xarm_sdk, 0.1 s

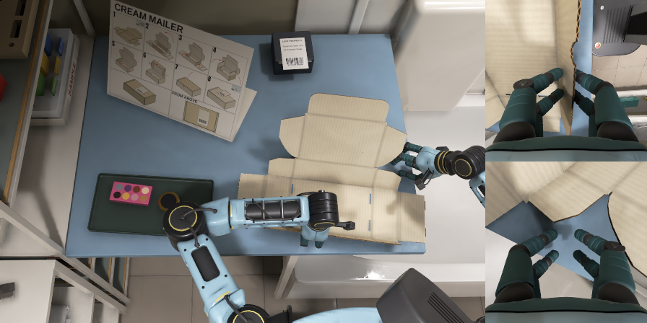R 575 -178 902, 34 48 -81, 46 66 59, 23, tips 19 -20 131, 19 20 131, -19 19 131, -19 -20 131. L 362 79 902, 6 -1 -100, -99 9 -6, 6, tips 18 10 131, 19 -12 131, -19 -11 131, -19 11 131. Base. Camera -14 242 2159, 41 2 -91, 5 -100 0
right.set_servo_cartesian([574.8, -177.6, 902.3, 144.0, 0.0, 145.0])
right.set_gripper_position(175)
right.move_thumb(19.0, -19.5, 130.9)
right.move_index(18.6, 19.7, 131.0)
right.move_middle(-18.6, 19.1, 130.7)
right.move_ring(-18.6, -20.0, 131.3)
left.set_servo_cartesian([361.7, 79.4, 902.4, -176.3, -0.1, -95.0])
left.set_gripper_position(42)
left.move_thumb(18.3, 9.6, 131.3)
left.move_index(18.6, -12.2, 130.9)
left.move_middle(-18.6, -11.0, 131.0)
left.move_ring(-18.6, 10.7, 131.2)
base.move(0.0, 0.0, 0.0)

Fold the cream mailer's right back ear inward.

right.set_servo_cartesian([574.9, -177.6, 902.2, 144.0, 0.0, 145.0])
right.move_thumb(19.0, -20.1, 130.4)
right.move_index(18.6, 20.2, 131.1)
right.move_middle(-18.6, 19.0, 130.3)
right.move_ring(-18.6, -19.9, 131.6)
left.set_servo_cartesian([361.6, 79.4, 902.7, -176.3, -0.1, -95.0])
left.set_gripper_position(2)
left.move_thumb(18.3, 4.6, 131.3)
left.move_index(18.6, -8.2, 130.9)
left.move_middle(-18.6, -6.1, 131.0)
left.move_ring(-18.6, 5.7, 131.2)
